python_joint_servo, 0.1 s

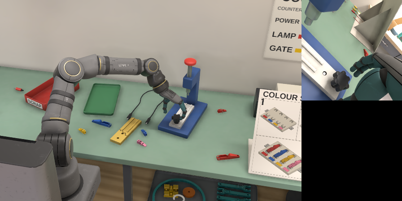R joints -14 56 -65 82 16 55 66, 468 -313 80, -1 0 -100, -25 -97 0, 61, tips 13 3 104, 17 78 104, 3 75 105. Torso joints 513. Base. Camera -762 -463 1010, 80 16 -58, 20 -98 1
arm.servo_j([-0.247, 0.974, -1.134, 1.424, 0.277, 0.957, 1.152])
arm.gripper.move(0.061)
arm.move_thumb(0.013, 0.003, 0.104)
arm.move_index(0.017, 0.078, 0.104)
arm.move_middle(0.003, 0.075, 0.105)
torso.move(0.513)
base.move(0.000, 0.000, 0.000)

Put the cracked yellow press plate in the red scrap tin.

arm.servo_j([-0.493, 0.902, -1.218, 1.619, 0.223, 0.985, 1.237])
arm.gripper.move(0.057)
arm.move_thumb(0.013, 0.004, 0.104)
arm.move_index(0.018, 0.074, 0.105)
arm.move_middle(0.003, 0.074, 0.106)
